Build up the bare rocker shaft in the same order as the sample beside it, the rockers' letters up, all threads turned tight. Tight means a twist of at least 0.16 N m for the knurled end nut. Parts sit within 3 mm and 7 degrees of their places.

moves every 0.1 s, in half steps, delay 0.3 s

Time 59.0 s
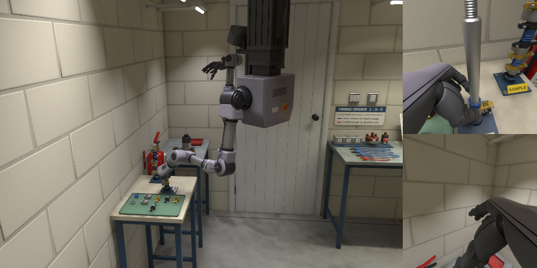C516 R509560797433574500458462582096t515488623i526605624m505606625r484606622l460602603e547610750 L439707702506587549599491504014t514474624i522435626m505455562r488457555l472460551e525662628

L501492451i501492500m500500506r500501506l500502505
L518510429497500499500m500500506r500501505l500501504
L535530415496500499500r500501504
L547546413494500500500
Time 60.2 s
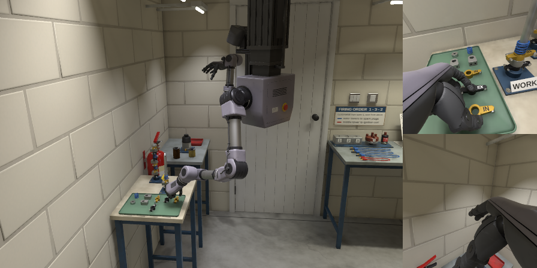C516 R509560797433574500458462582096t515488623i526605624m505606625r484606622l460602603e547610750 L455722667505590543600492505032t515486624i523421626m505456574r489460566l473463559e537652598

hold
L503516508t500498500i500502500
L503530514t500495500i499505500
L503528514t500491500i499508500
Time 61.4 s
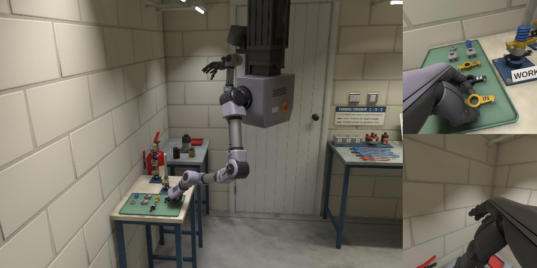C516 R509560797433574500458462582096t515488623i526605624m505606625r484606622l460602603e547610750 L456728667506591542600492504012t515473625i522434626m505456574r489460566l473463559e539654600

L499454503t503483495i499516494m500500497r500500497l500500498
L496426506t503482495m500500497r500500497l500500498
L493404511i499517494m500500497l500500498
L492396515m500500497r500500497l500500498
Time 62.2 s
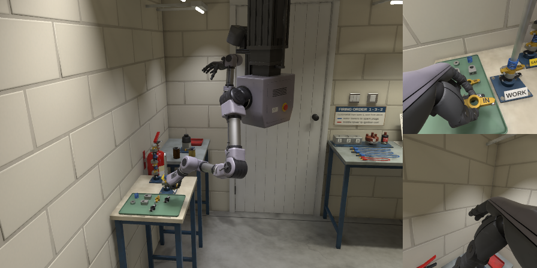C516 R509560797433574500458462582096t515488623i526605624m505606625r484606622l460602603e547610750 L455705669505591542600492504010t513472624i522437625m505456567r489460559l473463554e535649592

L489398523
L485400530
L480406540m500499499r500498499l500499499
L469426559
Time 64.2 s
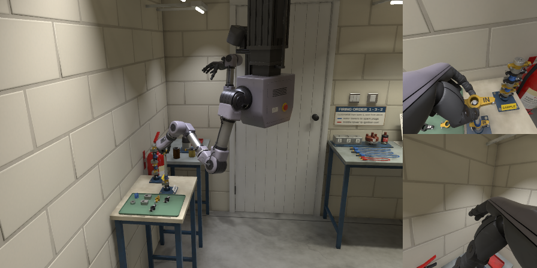C516 R509560797433574500458462582096t515488623i526605624m505606625r484606622l460602603e547610750 L439667702505589546599490508011t514472624i522437625m505455563r488457555l472460551e514660632

L500596500
L500596500
L500588500
L500568500
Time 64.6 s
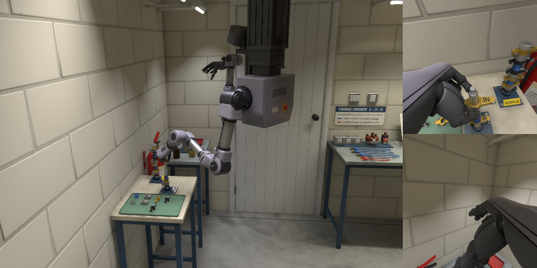C516 R509560797433574500458462582096t515488623i526605624m505606625r484606622l460602603e547610750 L439682702505589546599490508011t514472624i522437625m505455563r488457555l472460551e519661631

L499546498
L499520498
hold
hold
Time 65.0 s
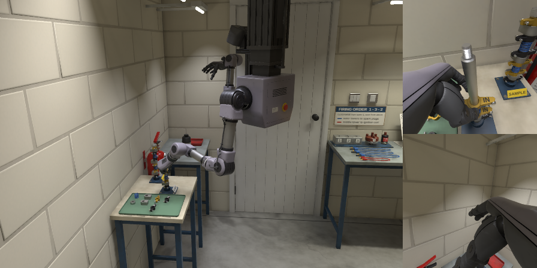C516 R509560797433574500458462582096t515488623i526605624m505606625r484606622l460602603e547610750 L439699702505589546599490508011t514472624i522437625m505455563r488457555l472460551e524662630

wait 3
L500498500
hold
L500498500
hold
hold
L500502500t504486497i499513496l500499500
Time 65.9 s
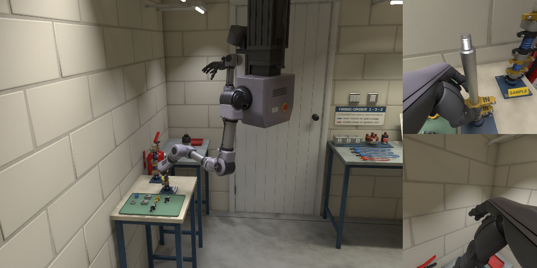C516 R509560797433574500458462582096t515488623i526605624m505606625r484606622l460602603e547610750 L439700702505589546599490508011t514472624i522437625m505455563r488457555l472460551e525662631

L500504500t501495499i499504499l500499500
Lt500501500i500499500l500501500
Ll500501500
Lt500501500
Lt500501500i500500499
Lt500503500i500498500
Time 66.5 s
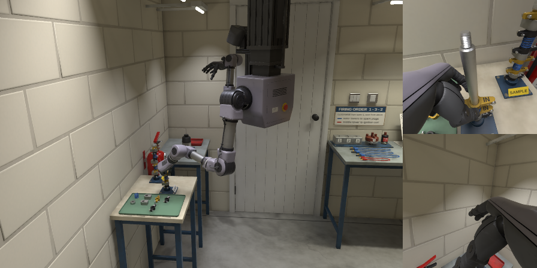C516 R509560797433574500458462582096t515488623i526605624m505606625r484606622l460602603e547610750 L439701702505589546599490508013t514473624i522436626m505455563r488457555l472460551e525662631

L498498494t501507500i501492500m500501503r500501503l500501502
L494494477496502501500t501509500i501489500m500501507r500501505l500501504
L487494456494506502500t500511500i501488500m500501508r500501505l500501506
L466514442496506501500t500511500i501489500m500500506r500501505l500501505
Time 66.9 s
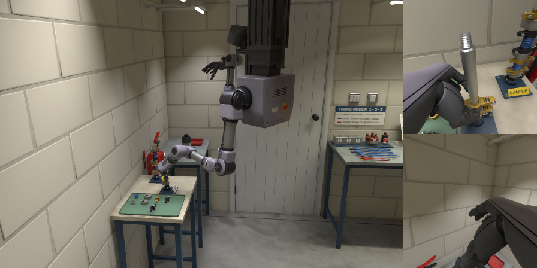C516 R509560797433574500458462582096t515488623i526605624m505606625r484606622l460602603e547610750 L439701702505589546599490508015t514475624i522435625m505455563r488457555l472461551e525662631

L443538437500506500500t500511500i501489500m500500505r500501505l500501504
L429556437502504499500r500502504
L429562444504502501500t500503500r500501503l500500502
L430564449506500500500
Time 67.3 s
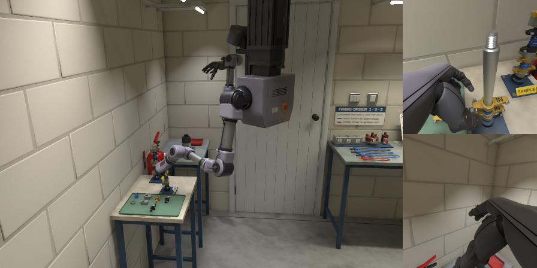C516 R509560797433574500458462582096t515488623i526605624m505606625r484606622l460602603e547610750 L435701694505590543599491506033t515487624i523421625m505457571r488458561l473462557e521660622

L433562451506500500500
L442548460
L461536471503500501500
L482518485
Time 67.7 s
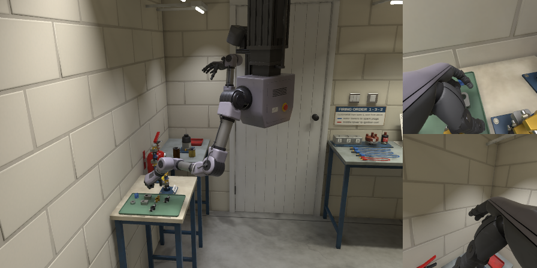C516 R509560797433574500458462582096t515488623i526605624m505606625r484606622l460602603e547610750 L421714682507589546599490503043t515494624i524414625m505457574r489460566l473463559e509655615

hold
hold
L501502502
hold
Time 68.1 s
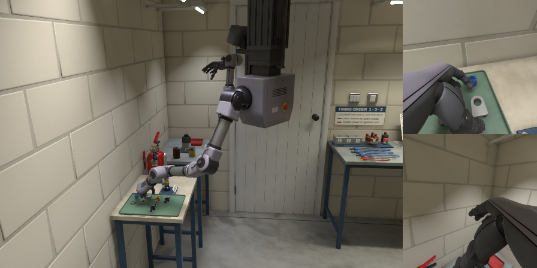C516 R509560797433574500458462582096t515488623i526605624m505606625r484606622l460602603e547610750 L412722676507587548600491502043t515494624i524414625m505457574r489459566l473462560e503653617

hold
hold
hold
hold
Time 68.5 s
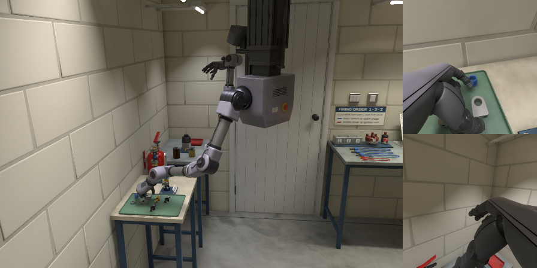C516 R509560797433574500458462582096t515488623i526605624m505606625r484606622l460602603e547610750 L412722676507587548600491503043t515494624i524414625m505457574r489459566l473462560e503653617

L501502502
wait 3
L504518505500498500500t500498500i500503500
L506532513500496500500t500495500i499506500
L506528513t500492500i499509500
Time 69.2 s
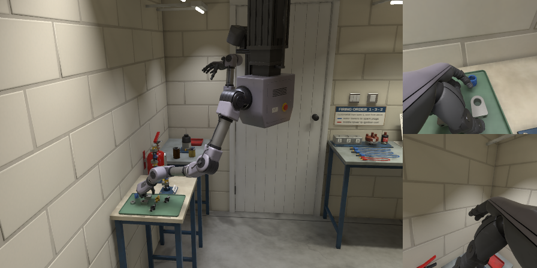C516 R509560797433574500458462582096t515488623i526605624m505606625r484606622l460602603e547610750 L412722676507587548600491503043t515494624i524414625m505457574r489459566l473462560e503654617

L502514506t500490500i499510500
L499506498t500491500i499510500
Lt500492500i499505500
Lt500498500i500501500
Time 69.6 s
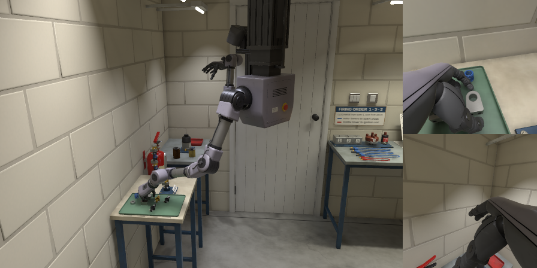C516 R509560797433574500458462582096t515488623i526605624m505606625r484606622l460602603e547610750 L413727678506587548599491504031t515486624i523422625m505457574r489459566l473462560e504655622

Lt501498499i500506499r500500499l500500499
Lt501492498i499513497m500500497r500500497l500500497
L500496500t501487498i498517496
L500478500500504500500t501486498i499514497m500500497r500500497
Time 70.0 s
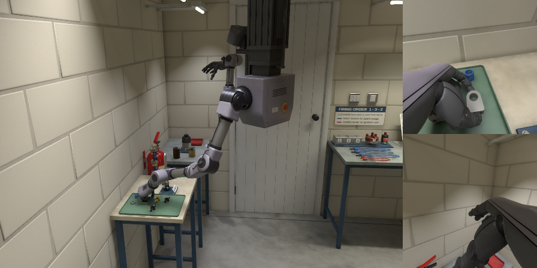C516 R509560797433574500458462582096t515488623i526605624m505606625r484606622l460602603e547610750 L413728678506587548599491504025t515482624i523426626m505457574r489459566l473462560e504655622

L501454502500510500500t502482497i499516496m500500497r500500497l500500498
L505432503500524500500m500500497l500500498
L511420509500538500500t503482497i498517496m500500497r500500497l500500498
L519412513499550498500m500500497l500500498
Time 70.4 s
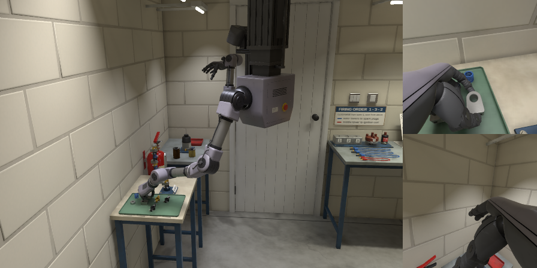C516 R509560797433574500458462582096t515488623i526605624m505606625r484606622l460602603e547610750 L413724678507587548600491502023t514482624i523430625m505457571r489459562l473462557e504655621

L525408519499558498500m500500497r500499497l500499498
L528404520502564499500t504484497i499516496m500500497l500499498
L530402522502566499500t504486497i499514496m500500497r500499498l500499498
L530404522499564498500t503488498i499512497m500499498r500499498
